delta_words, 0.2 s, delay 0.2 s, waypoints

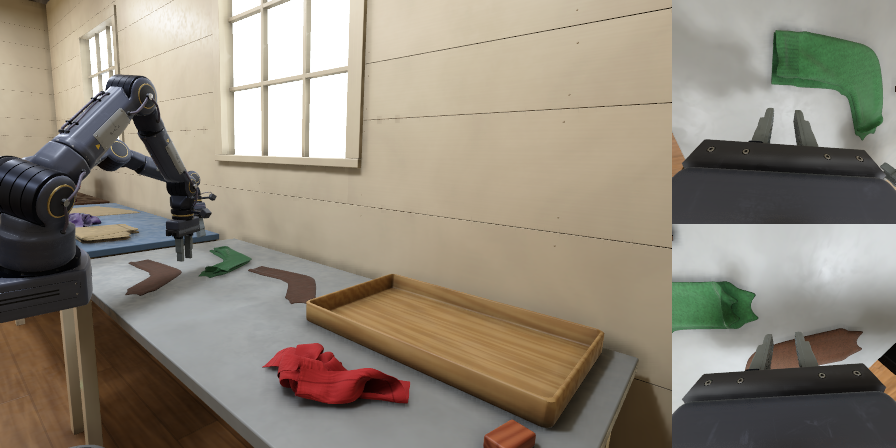R -474 325 1223, 0 100 1, -25 0 -97, 31. L -543 326 1582, 24 96 -16, 62 -28 -73, 29. Base. Camera 1208, 0 17 99, 100 -3 0

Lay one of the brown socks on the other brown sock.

R left 57 down 5 near 68 ccw 6 open 1 L left 62 near 57 tipaway 1 ccw 3 tipleft 8 open 5 B500500500
